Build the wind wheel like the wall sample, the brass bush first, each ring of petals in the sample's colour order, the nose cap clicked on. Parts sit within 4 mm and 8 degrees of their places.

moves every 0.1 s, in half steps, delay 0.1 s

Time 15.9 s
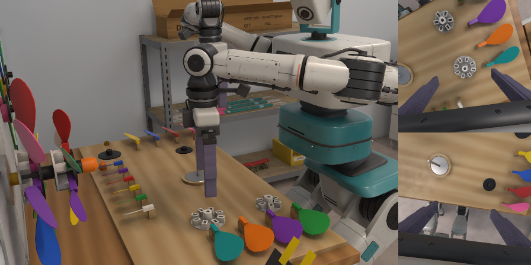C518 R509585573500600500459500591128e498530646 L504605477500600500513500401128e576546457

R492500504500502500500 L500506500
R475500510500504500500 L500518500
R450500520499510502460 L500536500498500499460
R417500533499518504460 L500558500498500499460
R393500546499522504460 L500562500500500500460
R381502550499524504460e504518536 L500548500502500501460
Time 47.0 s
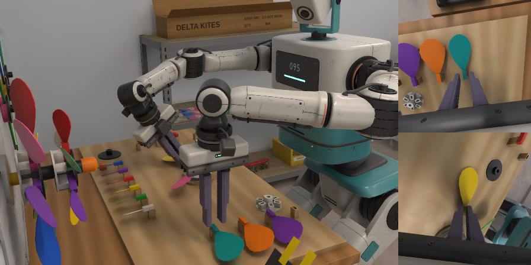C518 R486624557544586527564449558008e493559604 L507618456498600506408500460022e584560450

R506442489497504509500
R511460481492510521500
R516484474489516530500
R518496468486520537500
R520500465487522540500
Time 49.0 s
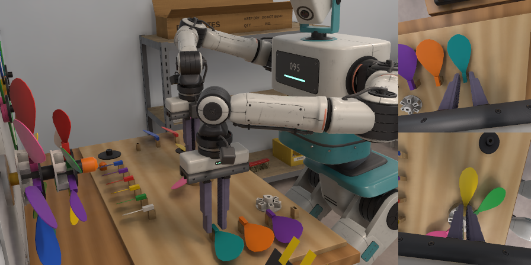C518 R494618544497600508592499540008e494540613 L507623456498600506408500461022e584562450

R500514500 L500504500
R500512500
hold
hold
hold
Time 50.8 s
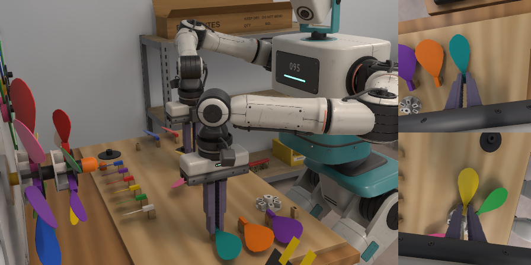C518 R494618544497600508592500540013e494540613 L507621456498600506408500460008e584561450

R481472534498500499509 L500454517498492499500
R467484560496500499500 L498468544498476499500
R455494586494500498500 L497488576498458499500e492486505
R448500598494500498500 L498498604499444497500
R445500601495500496500 L498500619499434497500
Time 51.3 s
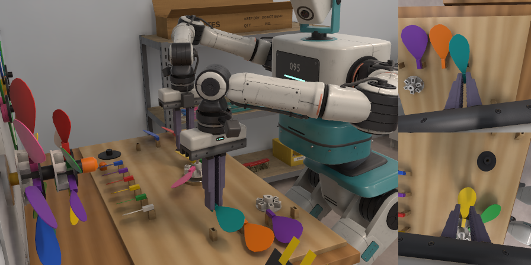C518 R485613560498600504592500540022e492540635 L507613469497600503420499440008e581557452

R444500603495500496500 L498500625499430497500
R446502604494500498500 L497500627501428498500
R445500601494500498500 L499500628501428498500
R446500599494500498500e527518583 L500500626501430498500
R451506593494500498500e526516567 L498502625501430498500
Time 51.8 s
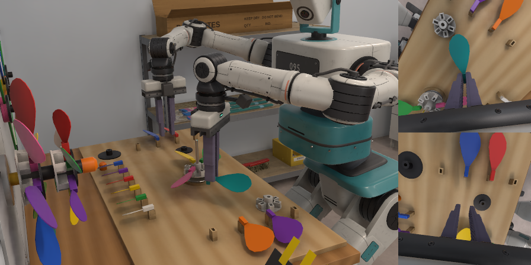C518 R470613588501600497592500540022e497546662 L507613504498600500474500404008e567554461

R459514576496500499500 L498500625501430498500
R472524552 L498500619501432498500
R486526527500500500500 L499500604501440498500
R494516511 L499508572503458499500
L499514542503476499500
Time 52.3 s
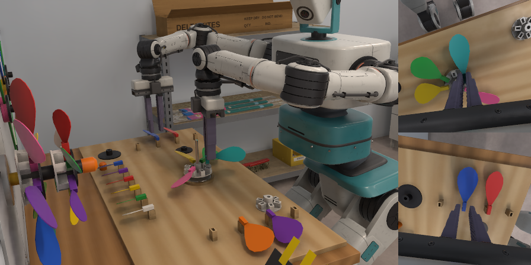C518 R462618603502600494592500540022e501550670 L506613535500600499533499406008e552552478

R501500498 L500510517
L500504504502498501500
hold
hold
R501508496501500498500 L498504499
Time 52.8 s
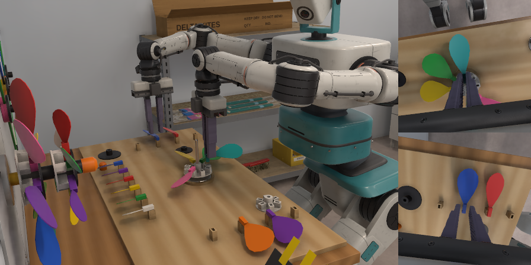C518 R462618603502600495592500540022e501550670 L506615539500600500540500408008e551552479

R502516494 L499508497
R502520494 L499510497
R501518498 L500510500
R500514500 L500512500
R500508500500500500486 L500514500e499496502
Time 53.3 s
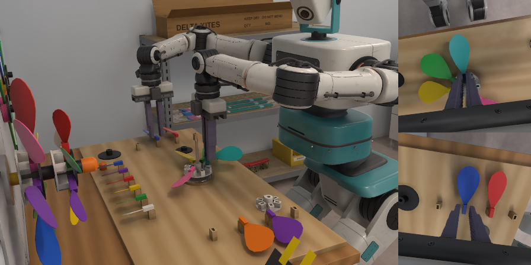C518 R462623602503600495592500540022e500552669 L506617538500600500539500408008e551554478

L500514500e499496502
L500512500e497504503
hold
L500502500
hold
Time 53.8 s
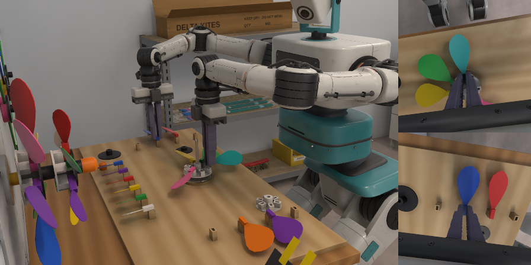C518 R462623602503600495592500540009e500551669 L506620538500600500539500408008e551554478

hold
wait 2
L500500500498500499505
hold
L500500500500500500500
hold
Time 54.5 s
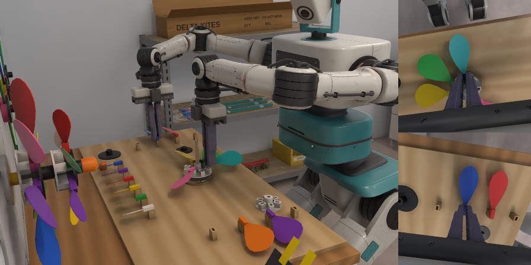C518 R462623602503600495592500540008e500551669 L506620538500600499539499408008e551554479

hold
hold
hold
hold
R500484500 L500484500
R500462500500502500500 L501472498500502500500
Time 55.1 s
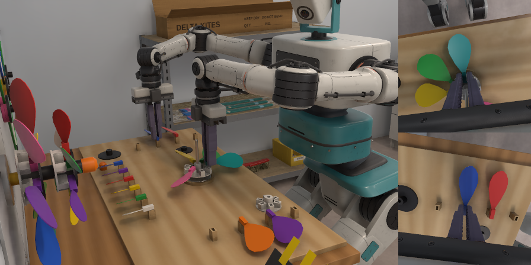C518 R462623602503600495592499540007e500551669 L506620538500600500539500408013e551553478

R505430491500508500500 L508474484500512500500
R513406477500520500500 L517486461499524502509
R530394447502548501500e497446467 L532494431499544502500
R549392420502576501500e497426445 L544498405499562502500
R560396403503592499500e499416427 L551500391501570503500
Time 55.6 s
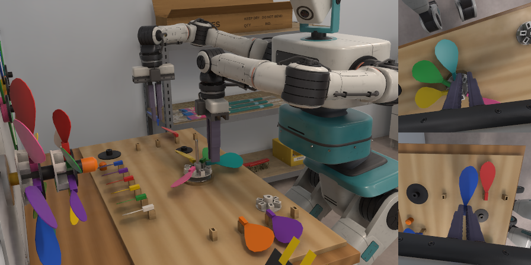C518 R467600594501600495599500514007e500539662 L511615527499600499514500401022e561553466

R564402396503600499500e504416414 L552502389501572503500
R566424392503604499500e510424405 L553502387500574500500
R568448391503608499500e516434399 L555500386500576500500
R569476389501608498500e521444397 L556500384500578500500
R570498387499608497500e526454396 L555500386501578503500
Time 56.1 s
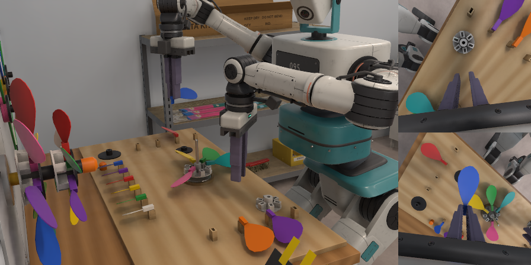C518 R485579565498600499567501426008e503519636 L526615496497600502447500415022e591558447

R569528389499608497500 L551500393501572503500
R568556391499608497500 L547502402500566500500
R560584403499596497500 L535512430500548500500
R549602420499576497500 L519520460500526500500
R529608451498548499500 L506514483498512499500
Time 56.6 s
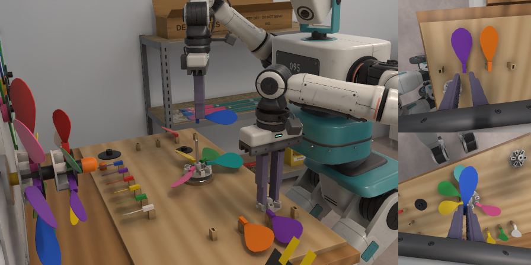C518 R504593536499600501478501402008e510516607 L538617471497600506410500457022e611562443

R512604479498522499500
R502582494496508499500 L500500500
R500554500
R499526502
hold
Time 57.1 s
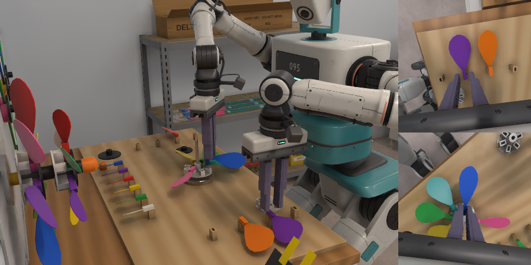C518 R506615531500600500462500407007e507522602 L539618470497600505408500460022e611562443

hold
R498504499 L497508501
R498508499 L497516501501500498500
R500510500 L500520500
R500510500502500501500 L500520500
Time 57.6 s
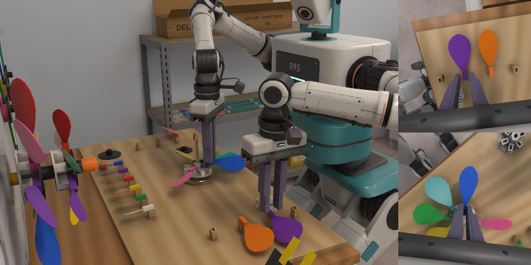C518 R506616531500600499462500407007e507523602 L538621470498600506408501460022e611563443

R500512500 L500514500
R500514500e502500494 L500508500500500500486
R499514502e501500496
R500510500
R500506500
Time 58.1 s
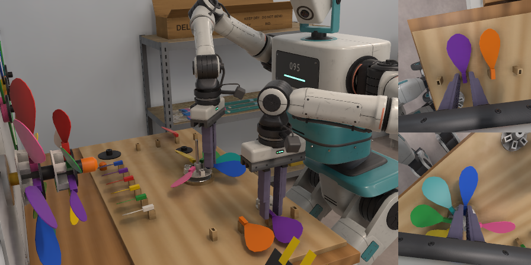C518 R506620531500600500462500407007e507524601 L539623470498600506408501460011e611563443

hold
hold
hold
hold
hold
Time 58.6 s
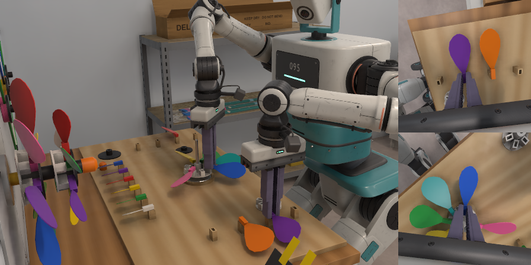C518 R506620531500600500462500407007e507524601 L539623470498600506408501460008e611563443

R500500500500500500505
hold
hold
hold
hold
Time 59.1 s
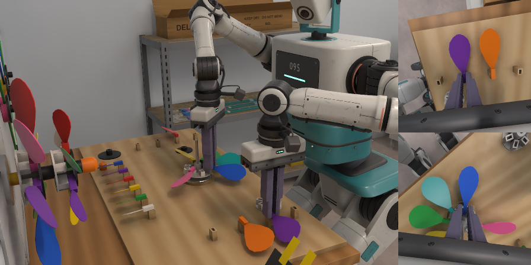C518 R506620531500600500462500407012e507524601 L538623470498600506408501460008e611563443

hold
R500484500 L501486498
R500462500 L500470500
R500432500 L496460505
R499412502500498500500 L490462515
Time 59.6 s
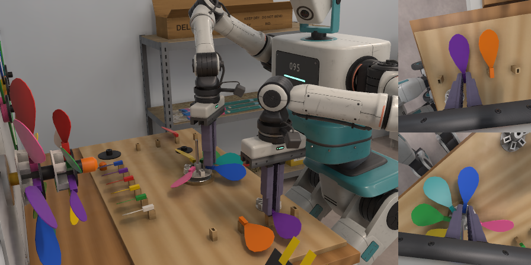C518 R506614531500600500462500407012e508521603 L538619470498600506408501460008e610562443

R496414511500490500500 L475478538498500499500
R490430526500476500509 L459494564e432486511
R478458558500450500500 L443500583498502499500e412488518
R467484588502424501500 L436500596496502499500e398490528
R459498611501406503500 L433500601e394486539
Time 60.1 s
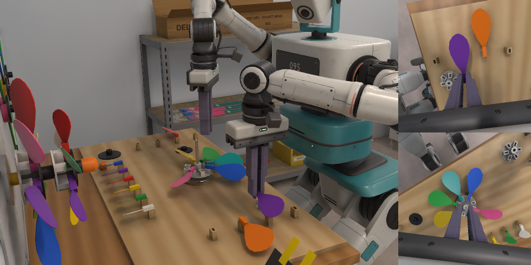C518 R503596541499600500490500400021e506517618 L528615486499600504408501461008e590559448

R456500618499396502500 L433500601497500501500
R455502620499394502500 L433500601497500501500
R455502620499394502500e490542624 L433500601498500499500
R457502621501392503500e504544621 L436500596498500499500
R458504619499392502500e512554616 L444500588497500501500
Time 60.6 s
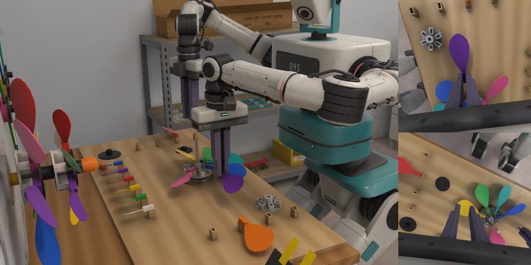C518 R490596573498600497578499437021e501528653 L509615514501600501408501461008e562555465

R457524616499396502500e517566609 L459500564
R457548614500398500500e519580599 L473500537
R464572602500410500500e519584580 L486500516
R470588585500424500500 L496500505500502500500
R482576555500450500500
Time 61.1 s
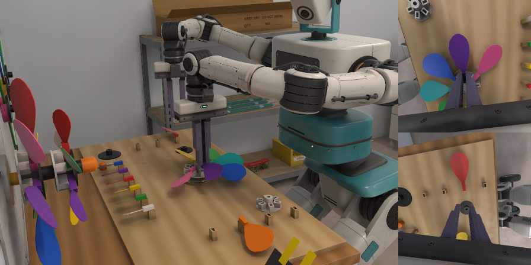C518 R480609604502600494597500524021e507548679 L501615526500600500408500461008e554555474

R493550525502478501500
R498524506502492501500
R499508502
hold
hold
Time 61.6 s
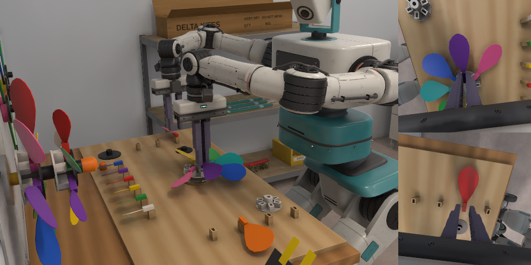C518 R478618609503600495591500541021e508551681 L501615526500600500408500461008e554555474

R499508497 L500504500
R499516497 L498510499
R500520500 L498512499500498500500
R500518500 L500510500
R500512500 L500510500
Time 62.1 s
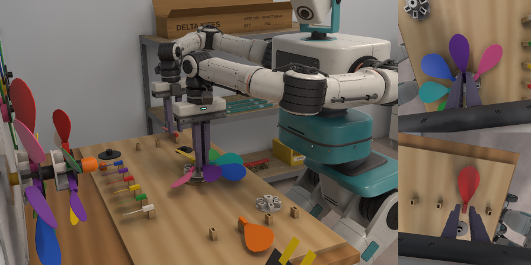C518 R478622609503600495591500541021e508553681 L501617526500600500408500461008e554556474

R500506500499500502486 L500514500
R500504500 L500514500
L500512500
L500508500
hold
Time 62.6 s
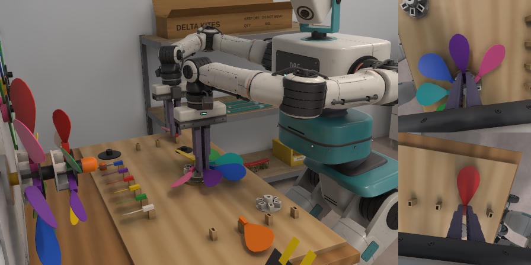C518 R478623609502600494591501541009e508553681 L501620526500600500408500461008e554557474

hold
hold
hold
L500500500500500500505
hold
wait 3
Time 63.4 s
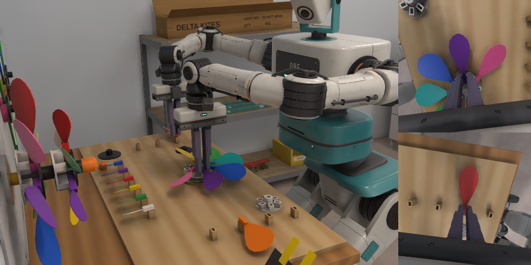C518 R478623609502600494591501541007e508553681 L501620526500600500408500461013e554557474

hold
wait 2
R500486500 L500486500
R500468500 L501472498
R501446492500496500500 L506474485
R505434476500488500500 L513486464502500501509
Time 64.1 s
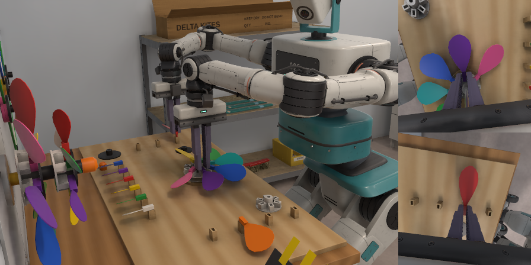C518 R478618609502600494591501541007e508551680 L501617526500600500408500461013e555555473

R507448447502470501500e474462454 L523494432
R511472419502454501500 L534498404504500501500
R515488397502442501500 L539500389
R517498385502434501500 L541502383502500501500
R519500381501430503500 L542502381502500501500
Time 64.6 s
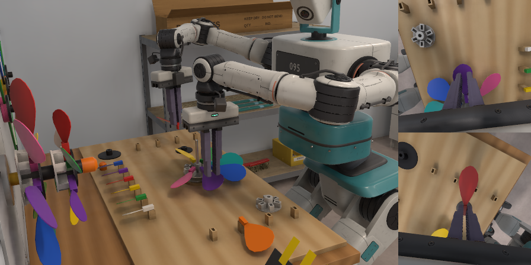C518 R481609589503600497568500573007e497543660 L509615502499600502408500461013e573557456

R519500381501430503500e469486384 L542500381503500499500
R517500380501432503500e478488381 L541500383503500499500
R515500380499432504500e486496382 L538500386502498501500
R515502380499432504500e496502385 L533500406502498501500
R516502384499434504500 L523502432
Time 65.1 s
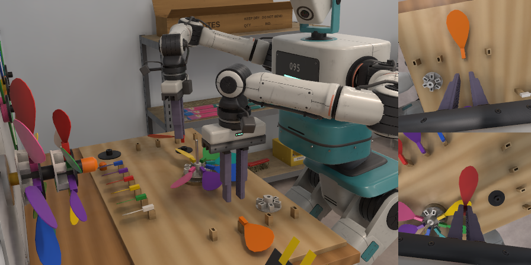C518 R486609555502600500508499600007e492541626 L521615470498600505408500460022e595560446

R514510394499438504500 L512512462500500500500
R512518411497448501500 L506520485
R505526440497466501500 L501516498
R501528468499482502500
R500518489
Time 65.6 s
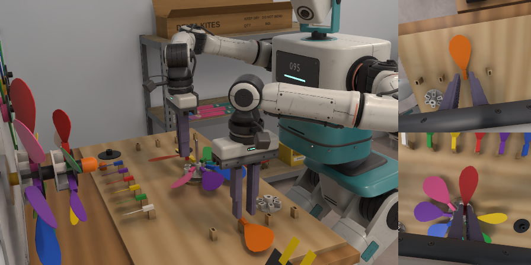C518 R489613532501600501463500593007e495546606 L523619463498600506408500460022e598561445

R499506497497498501500
hold
hold
R499506502500502500500 L500508500
R501510503 L501516498
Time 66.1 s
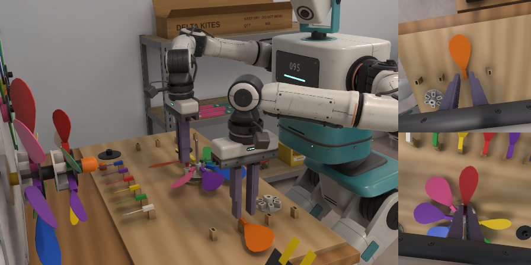C518 R489615531500600500461500592007e494546606 L523619463498600506408500460022e598561445

R501512503500502500500 L501520498500502500500
R500510500 L500518500
R500512500 L500514500
R500514500 L500508500500500500486
R500514500
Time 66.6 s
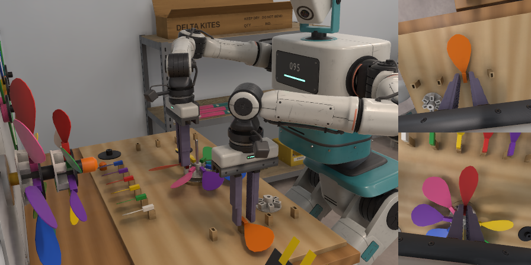C518 R489618531500600500462500593007e494548606 L523623463498600506408500461022e598563445

R500512500
hold
R500502500
hold
hold
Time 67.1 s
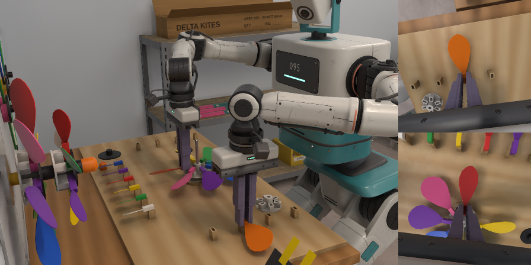C518 R489620531500600500462500593007e494549606 L523623463498600505408500461009e598563445

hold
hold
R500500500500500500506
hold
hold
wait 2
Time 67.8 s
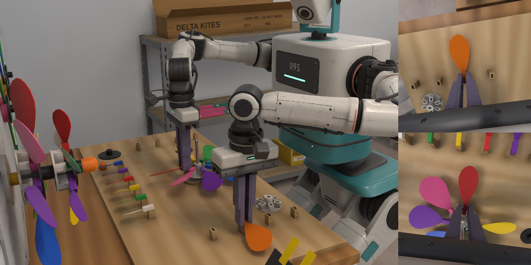C518 R489620531500600500462500593013e494549606 L523623463498600505408500461008e598563445

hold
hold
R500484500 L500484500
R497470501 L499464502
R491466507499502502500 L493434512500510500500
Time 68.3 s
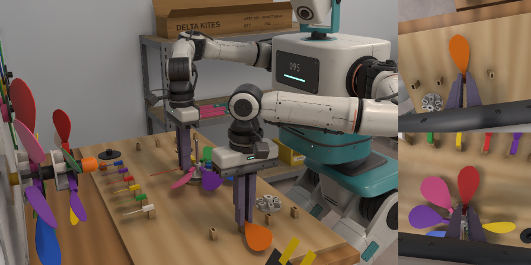C518 R489618531500600500462500593013e494547607 L523621463498600505408500461008e598562445

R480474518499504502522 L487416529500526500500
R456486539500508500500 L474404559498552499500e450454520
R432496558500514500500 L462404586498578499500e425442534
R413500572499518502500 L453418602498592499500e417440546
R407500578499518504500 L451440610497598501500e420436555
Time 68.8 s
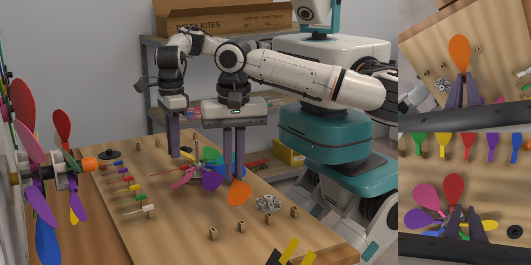C518 R477613541499600499470500595036e492546617 L516597478500600505400500507009e582549453

R404500579500518504500 L451466610497600501500e422452561
R402500581501518503500 L450488611497600501500e421478564
R403502581501518503500 L448500611499602502500e422494567
R403500581500520504500 L448502611499602504500e430484574
R404500579500520504500 L448504611500600504500e438482579
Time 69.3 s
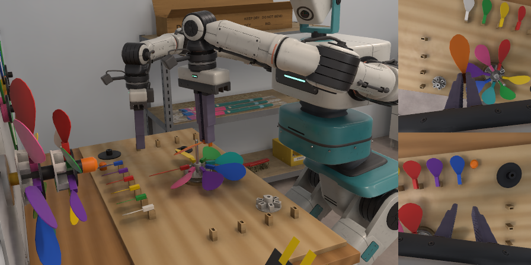C518 R450613564496600500487500599035e490548630 L502591509503600501449500586008e560541472

R406502580500518504500 L449512609500600504500
R413516572500516504500 L452538600501592503500
R426532562500514504500 L459566587501578503500
R451538539501510503500 L472584558501554503500
R476534519 L484588530501530503500
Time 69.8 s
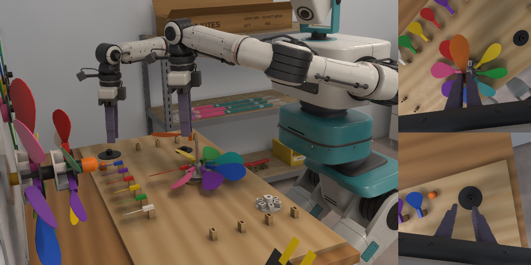C518 R427618583494600500503500600035e489553631 L490601536501600500530500595008e546547490

R492520504 L494568511
L499544502501502503500
R498500499 L501520498
L501506498
hold
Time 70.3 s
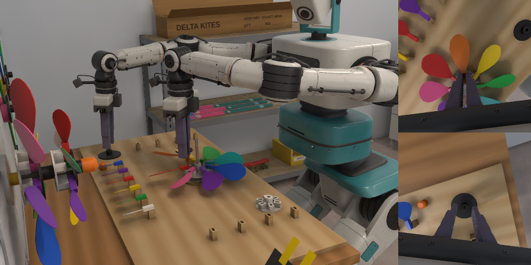C518 R425622585493600501504500600035e489555631 L489615539500600500538500592008e546552489

L500500500
hold
R501510498500502500500 L500504500
R503522499 L500510500
R503528499 L500512500
R500526500 L500510500
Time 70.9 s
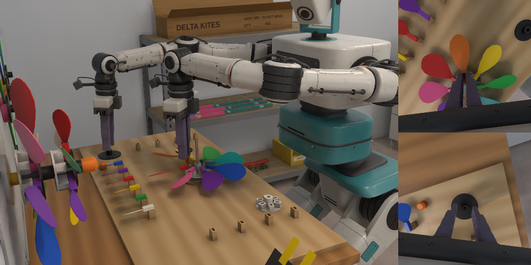C518 R425625584493600501505500600035e489556631 L489616539500600500538500592008e545553489

R500518500497500501500 L500512500
R500510500497500501476 L500514500
R500504500 L502514501
L500512500
L500506500
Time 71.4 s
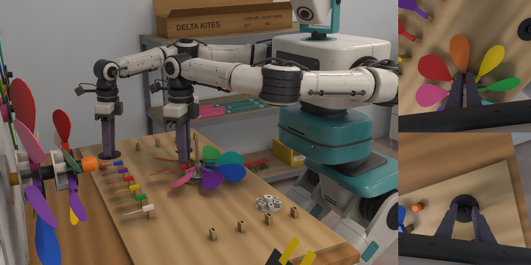C518 R425628584493600500505501600018e489558632 L489620539500600500538500592008e545555489

hold
L500500500
hold
hold
hold
L500500500500500500505
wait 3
